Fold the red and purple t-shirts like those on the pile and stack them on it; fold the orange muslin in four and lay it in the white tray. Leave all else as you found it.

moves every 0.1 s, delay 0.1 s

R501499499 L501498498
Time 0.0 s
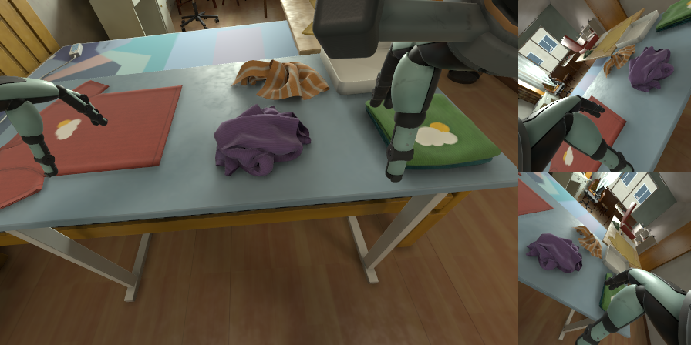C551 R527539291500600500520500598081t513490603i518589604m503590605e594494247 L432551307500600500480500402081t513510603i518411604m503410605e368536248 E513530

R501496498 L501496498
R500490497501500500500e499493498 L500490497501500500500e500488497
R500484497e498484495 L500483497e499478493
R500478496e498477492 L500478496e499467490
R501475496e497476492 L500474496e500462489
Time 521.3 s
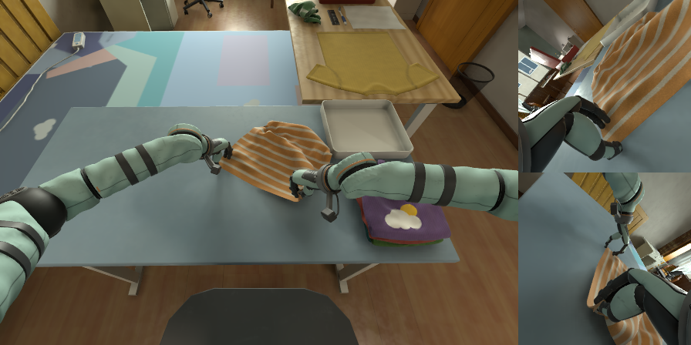C556 R525635321500600500426500567000t509538602i519541604m503548606e611573282 L472645355500600501452501412031t513483604i518440605m503440605e406589286 E500550

L501502500t500496500i500504500m500504500
L501502500t500496500i500504500m500504500
Lt500495500i500504500m500504500
Lt500494500i500504500m500504500
Li500504500m500504500
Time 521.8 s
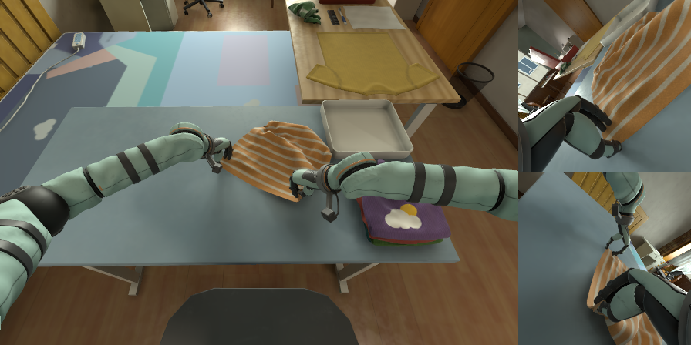C556 R525635321500600500426500567000t509538602i519541604m503548606e611573282 L472645356500600500452501412024t512482605i518445605m503446605e406589286 E500550

Lt500493499i500505500m500504500
L500502500t501492499i500505500m500504500
Li500505500m500504500
Lt500495500i500505500m500504500
Lt500496500i500505500m500504500
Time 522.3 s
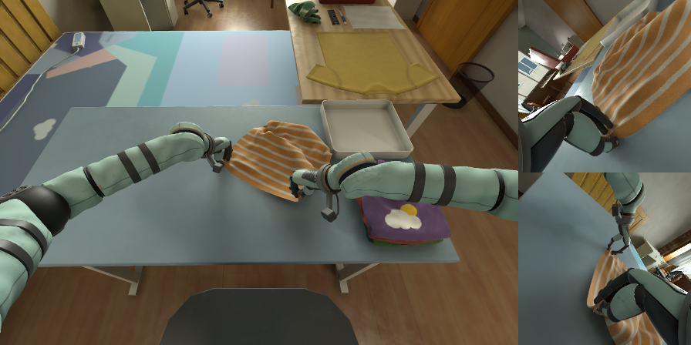C556 R525635321500600500426500567000t509538602i519541604m503548606e611573282 L472645356500600501452501412010t513474604i517451605m503452605e407589286 E500550

Li500505500m500504500
Lt500496500i500505500m500504500
Lt500496500i500505499m500505500
Lt500496500i500506499m500505500
Lt500495500m500505500
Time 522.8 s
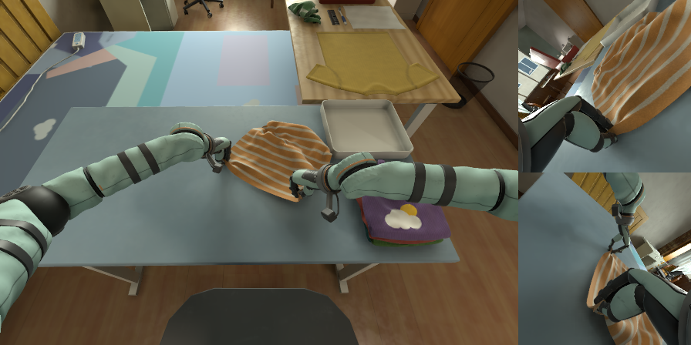C556 R525635321500600500426500567000t509538602i519541604m503548606e611573282 L472645356500600501452501412000t513470605i518457605m503458605e407589286 E500550

Lt500496500i500505499m500505500
Lt501488496i499508497m500504498
Lt502476490i498516493m501508496
Lt504467484i497521489m501511494
hold
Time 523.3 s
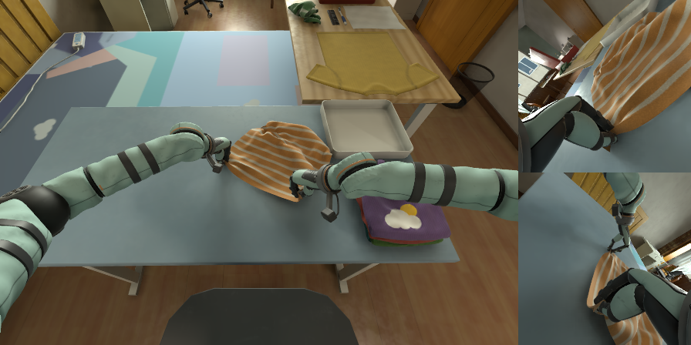C556 R525635321500600500426500567000t509538602i519541604m503548606e611573282 L472645356500600501452501412000t513470605i518459605m504460605e407589286 E500550

Lm501510494
hold
L499501499
R500496500500499500500 L499498499t503469484
R500493499 L498493498500499501500m501507496
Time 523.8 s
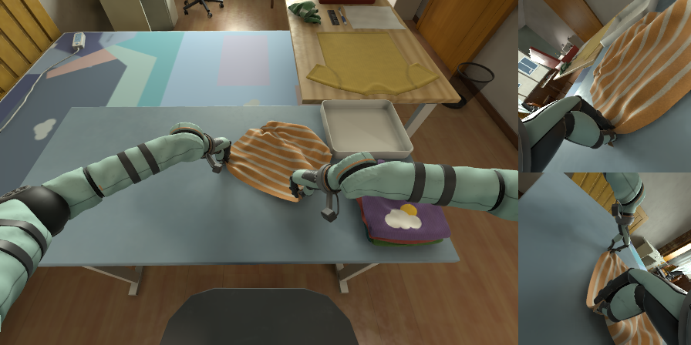C556 R525634321500600500425500566000t509538602i519541604m503548606e611573282 L472644356500600501452501412000t514468605i518459605m503464603e406589286 E500550

R499490498500498500500 L498487497
R498487498500497500500 L498481497500498500500i497522488m501507496
R498484498500496500500 L498477496500498500500
R498483498500495500500 L496476495500498500500
R497482498500494500500 L495476495500496500500
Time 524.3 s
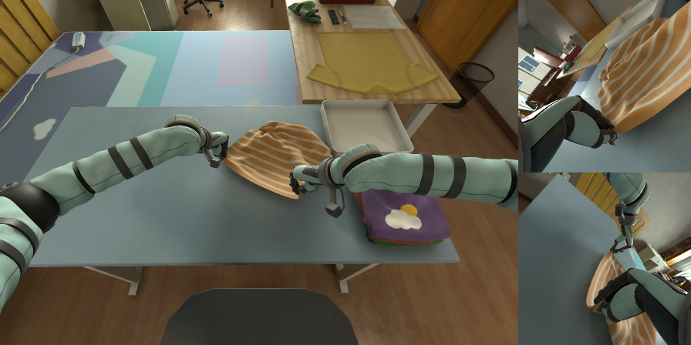C556 R525628320500600500421500562000t509538602i519541604m503548606e612568283 L471635354500600501455501411000t514467605i518458605m504465603e403585286 E500550

R497482497500494500500 L494476494500495500500
R496482497500493500500 L493477492499496500500
R495481497500493500500 L492479490499496500500
R495481497500493500500 L491479489500496500500
R495482497499493500500 L491479489500496500500
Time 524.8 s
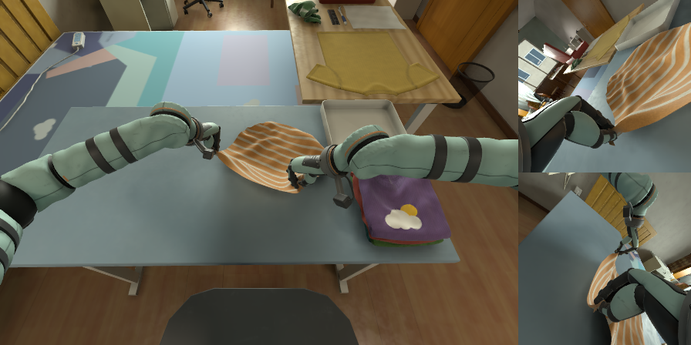C556 R523618319500600501414500551000t509538602i519541604m503548606e612560286 L467623350500600501463500407000t514467605i518458605m504465603e397580285 E500550

R494482497499493500500 L490479488500496500500
R494481497500494500500 L490479487500496500500
R494481497500494500500 L490479487499495500500
R494481496500493500500 L490480486499495500500
R495481496500493500500 L490480486500496500500
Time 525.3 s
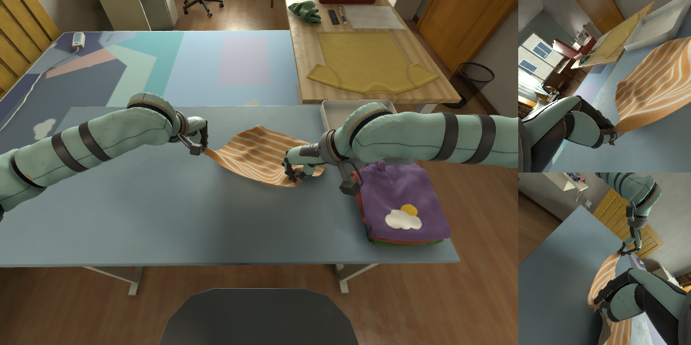C556 R519608318500600500408500540000t509538602i519541604m503548606e610553288 L461613343500600500471500404000t514467605i518458605m504465603e391574282 E500550

R495481497500493500500 L491479487500496500500
R495481497500494500500 L492479487499496500500
R496480496500494500500 L493479488499496501500
R497480496500495500500 L494478488500496501500
R497480496500496500500 L494478488500496500500
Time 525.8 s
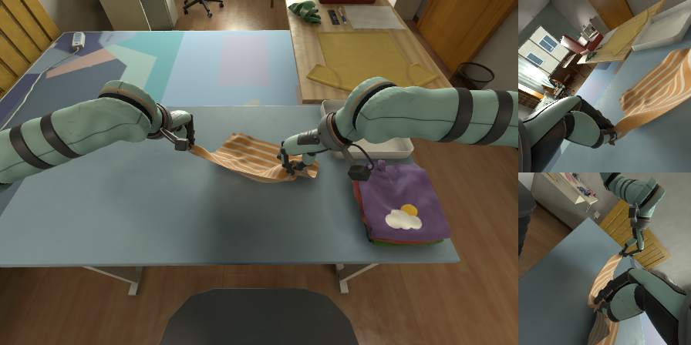C556 R517598317500600500404500529000t509538602i519541604m503548606e609547290 L457602336500600500478500402000t514467605i518458606m504465603e386567280 E500550

R497480496500496500500 L494478488500496500500
R496480496500496500500 L494479487500496500500
R496479496500496500500 L494479487499496500500
R497479496500496500500 L495478487499496500500
R497480496500496500500 L495478487500496500500
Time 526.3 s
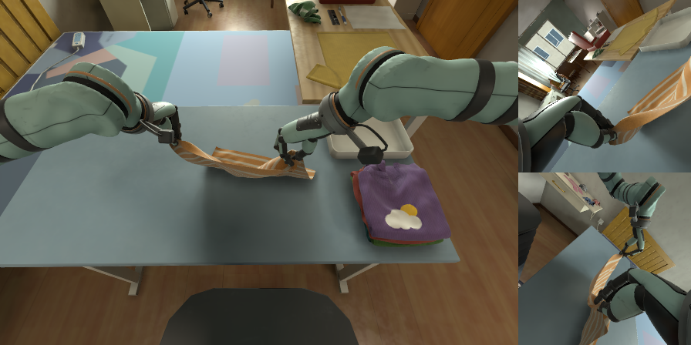C556 R515588315500600501402500522000t509538602i519541603m503548606e608541291 L454591330500600500486500401000t514467605i518458606m504465603e382558279 E500550

R497479496499496500500 L495479487500496500500
R497478496500496500500 L495478487500497500500
R498479495500496501500 L495478487499497500500
R498479495500496500500 L496478486499496500500
R498478495500497500500 L497478486500496500500
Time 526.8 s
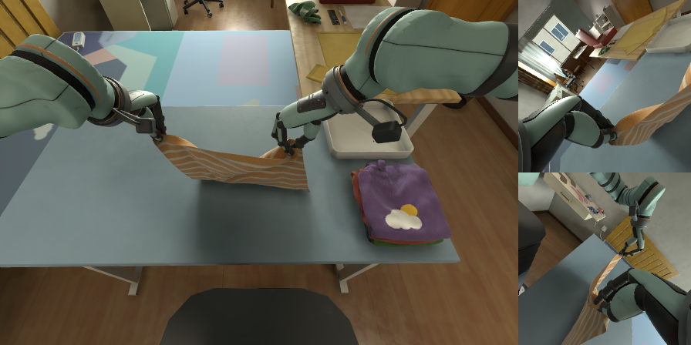C556 R514577313500600500401500514000t509538602i519541603m503548606e607536291 L451579323500600500493500400000t514467605i518458606m504465603e379547276 E500550

R498478495500497500500 L496478487500496501500
R498479495500496500500 L496479487500496500500
R498481496500496500500 L497481488500497500500
R498483496500497500500 L498483489499497500500
R499487497500498500500 L498487491
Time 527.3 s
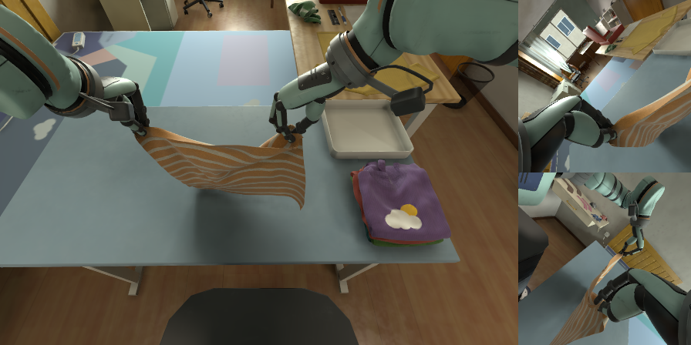C556 R513566311500600500400500508000t509538602i519541603m503548606e605531291 L449569317500600500500500400000t515466604i518456606m504466603e378537273 E500550

R499491497 L499491494500499500500
R500495498500499500500
hold
hold
hold
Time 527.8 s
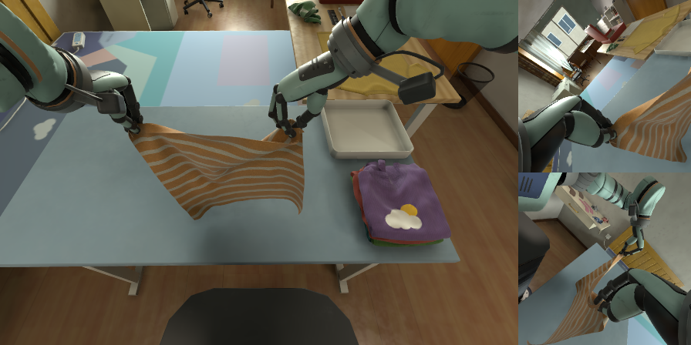C556 R512564311500600500400500506000t509538602i519541603m503548606e605530291 L449567316500600500501500400000t515466604i518456606m504467602e378535273 E500550

L500498498
hold
hold
hold
hold
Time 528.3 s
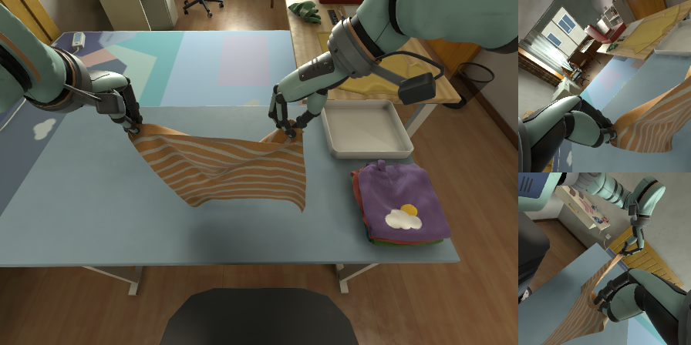C556 R512564311500600500400500507000t509538602i519541603m503548606e605530291 L449567316500600500501500400000t515466604i518456606m504467602e378535272 E500550

hold
hold
hold
hold
hold
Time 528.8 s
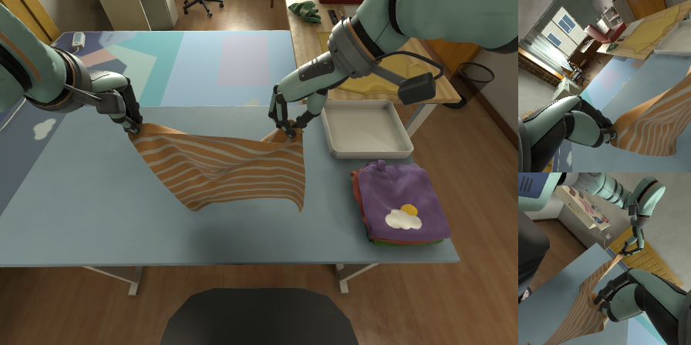C556 R512564311500600500400500507000t509538602i519541603m503548606e605530291 L449567316500600500501500400000t515466604i518456606m504467602e378535272 E500550

hold
hold
hold
hold
hold
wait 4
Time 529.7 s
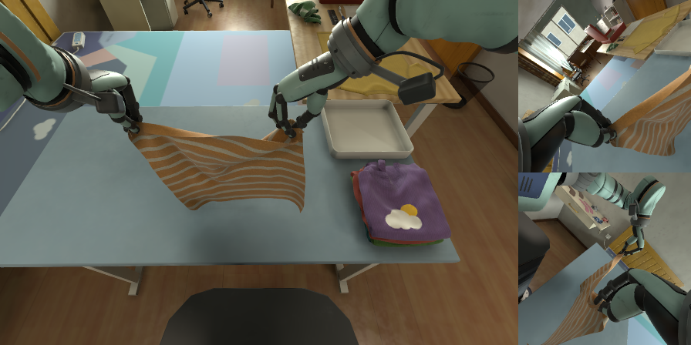C556 R512564311500600500400500507000t509538602i519541603m503548606e605530291 L449567316500600500501500400000t515465604i518456606m504467602e378535272 E500550

hold
hold
hold
hold
hold
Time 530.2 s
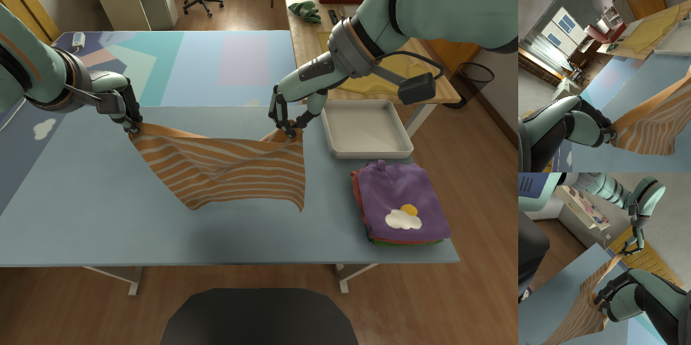C556 R512564311500600500400500507000t509538602i519541603m503548606e605530291 L449567316500600500501500400000t515465604i518456606m504467602e378535272 E500550

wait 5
R500500501 L501500501
R500502504 L501502504
R501504507 L500504507
R501506510e498502502 L500506510
R500508513e497506504 L501508512
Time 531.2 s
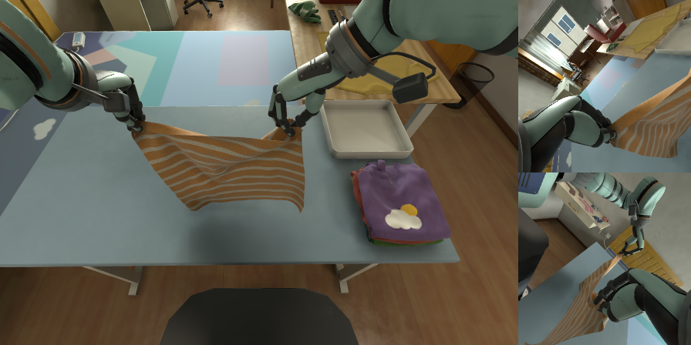C556 R512567314500600500400500506000t509538602i519541603m503548606e604531292 L449570319500600500501500400000t515465604i518456606m504467602e378538274 E500550

R500509513e496509505 L501509513
R501510513e496510505 L500510514
R501510514e495508505 L500510514
R500511514 L500511513
R500511513 L500511513
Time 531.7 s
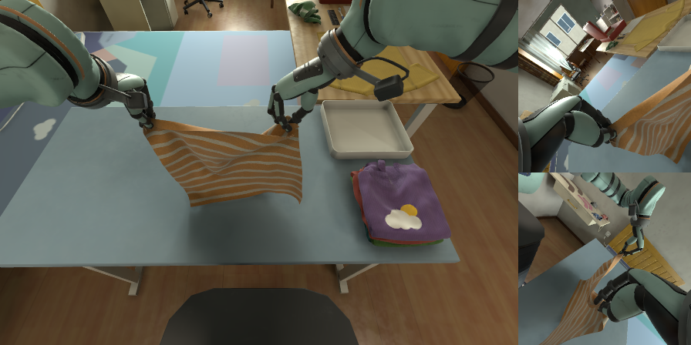C556 R512573323500600500400500506000t509538602i519541603m503548606e602535295 L449576327500600500501500400000t516465604i518456606m504467602e380544277 E500550

R501511513 L500511513
R501511513 L501511513
R500512512 L501511512
R500511512 L500511512
R500511512 L500511512
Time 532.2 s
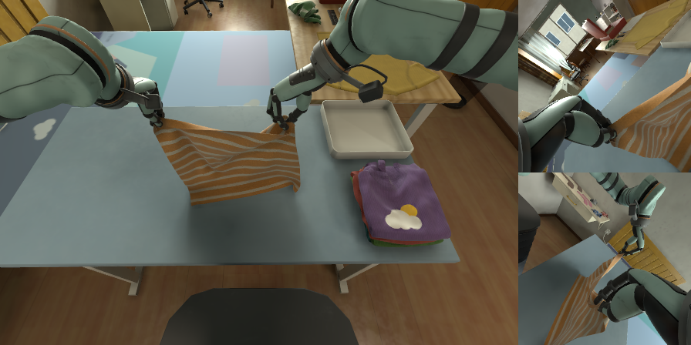C556 R512580330500600500400500506000t509538602i519541603m503548606e600541297 L449583335500600500501500400000t516465604i518456606m504467602e382550280 E500550

R501512512 L501512512
R501512512 L500512512
R500512512 L500512512
R500512512 L500512512
R500511512 L501511512
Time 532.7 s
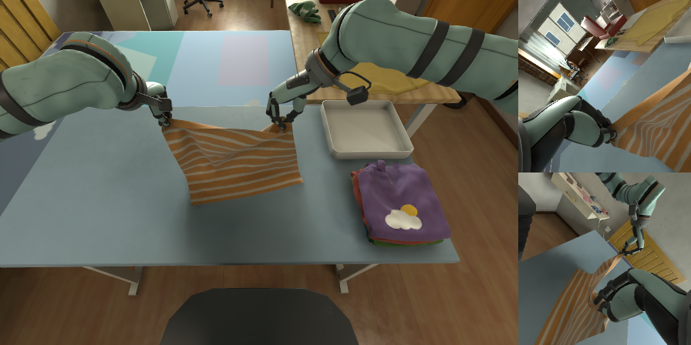C556 R512588338500600500400500506000t509538602i519541603m503548606e597546299 L449590342500600500501500400000t516465604i518456606m504467602e384556282 E500550

R501511513m501487494 L500511512
R501512512 L500512512
R501512512 L500512512
R500512512 L501512512
R500512512 L501512512
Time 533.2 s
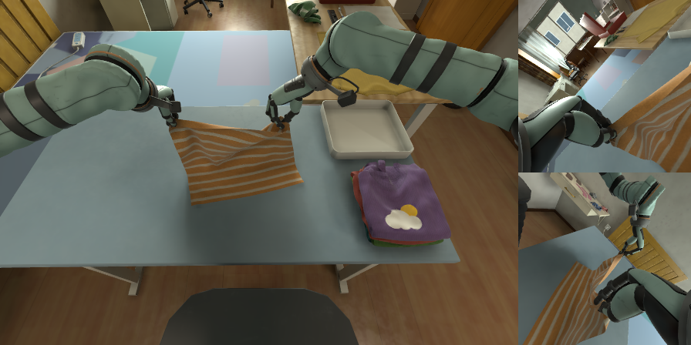C556 R512595345500600500400500506000t508538602i518540603m502548606e593551301 L449598350500600500501500400000t516465604i518456606m504467602e387562284 E500550

R500512511 L501512512
R501512512 L500512512
R500512512 L500512511
R500512511 L500512511
R500512511 L500512511
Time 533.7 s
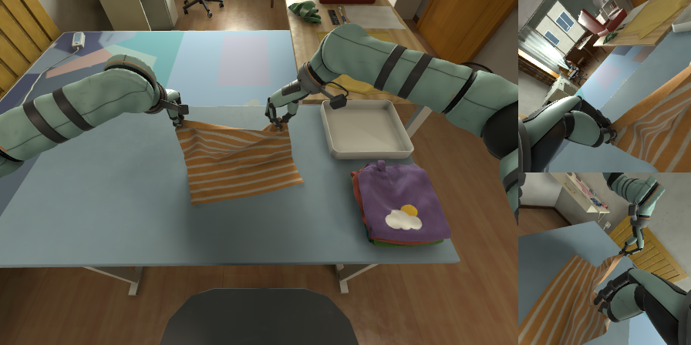C556 R512603352500600500400500506000t508538602i518540603m502548606e588556302 L449606357500600500501500400000t516465604i518456606m504467602e391567285 E500550

R501511510 L500511510
R501509508 L501509509
R500507506 L501506506
R500504504 L500504503
R501501501 L500501501
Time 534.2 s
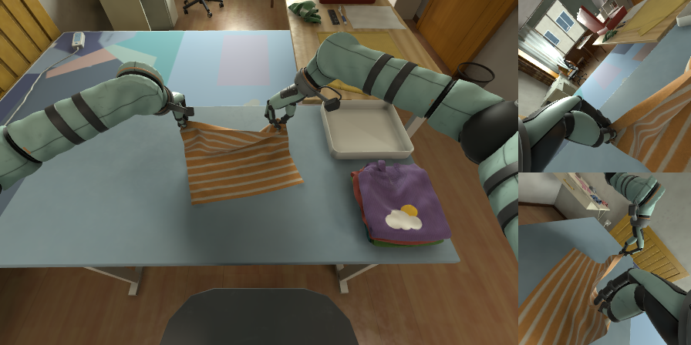C556 R512608357500600500400500506000t508538602i518540603m502548606e584560303 L449611361500600500501500400000t516465604i518456606m504467602e394570287 E500550

hold
hold
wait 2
R500499498 L500499497500499500500
R501500497500499500500 L501499494
R502501496500498500500 L501500490500498500500
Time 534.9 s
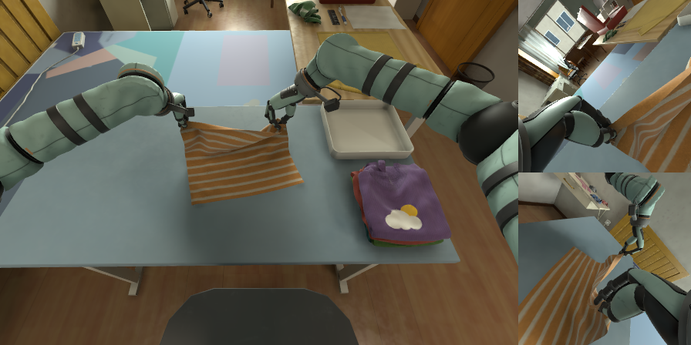C556 R512608357500600500400500506000t508538602i518540603m502548606e584560303 L449611361500600500501500400000t516465604i518456606m504467602e393570286 E500550

R502502496500497500500 L501501487
R502503495500496500500 L502502485500498500500
R502504494500496500500 L502503484500497500500
R503505494500496500500 L502503484500496500500
R504505494500496500500 L502504485500496500500
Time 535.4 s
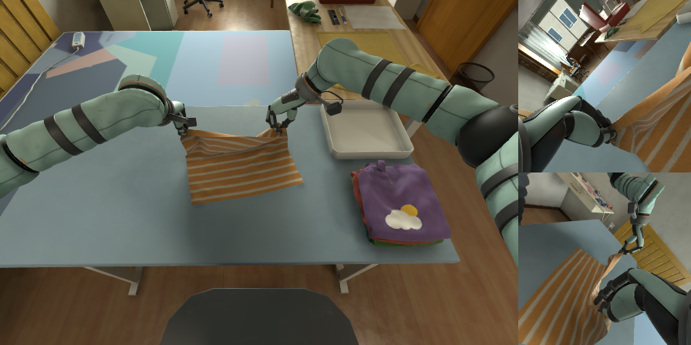C556 R513611355500600500400500500000t508538602i518540603m502548606e585562303 L449613354500600501506501400000t516465604i518456606m504467602e391571284 E500550

R503505494500496500500 L502504485500497500500
R503505494500496500500 L503504485500497500500
R503506494500496500500 L503505485499497500500
R503507494500496500500 L502506485499497501500
R503507493500496500500 L502506486500497500500
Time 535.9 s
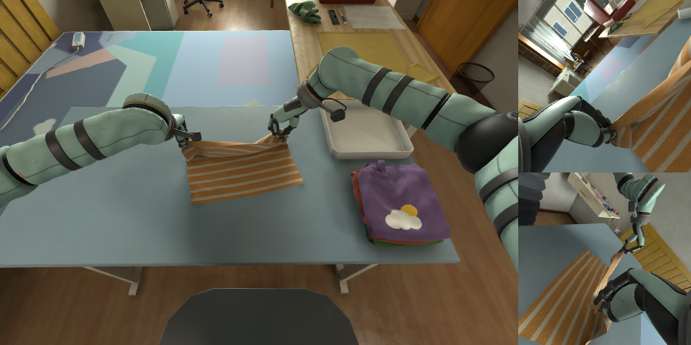C556 R515615352500600500400500492000t508538602i518540603m502548606e585565302 L451616346500600500512500401000t516465604i518456606m504467602e390574282 E500550

R503507493500497500500 L503506487500498500500
R503508493500497500500 L503507487500498500500
R503508493500497500500 L503508487500498500500
R503508493500497500500 L502508487500498500500
R504509493500497500500e501504498 L502509487500498500500
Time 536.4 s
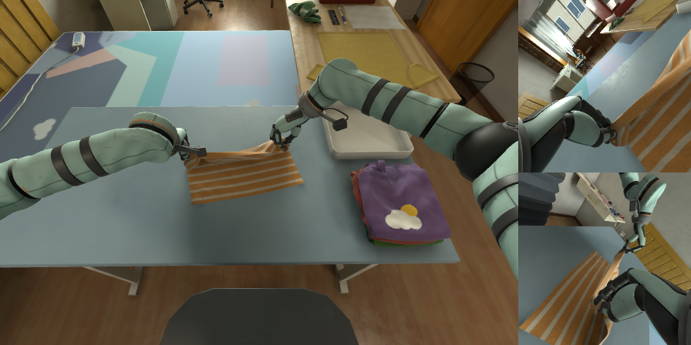C556 R516620349500600500401500486000t508538602i518540603m501548606e587568300 L452621340500600500517500401000t516465604i518456606m504467602e390577279 E500550

R504510493500497500500e501504498 L503510488500497500500
R503510493500497500500e501506498 L503510488
R503511492500497500500e501508497 L503510488500498500500
R503511492500497500500e500508497 L503510489500498500500
R503510493500497500500e500506497 L503510490500498500500
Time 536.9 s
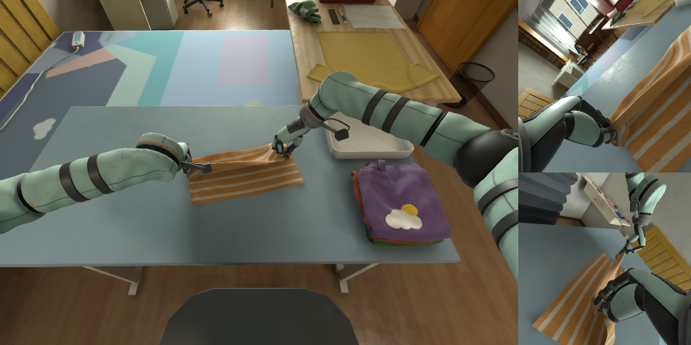C556 R518626346500600500402500480000t508538602i518540603m501548606e588571299 L453627333500600501521501402000t516465604i518456606m504467602e390582277 E500550

R503509494 L502509492500498500500
R502506495500499500500t508522488 L502506494
R502504496500499500500 L501504495
L500502497
L500499499500499500500
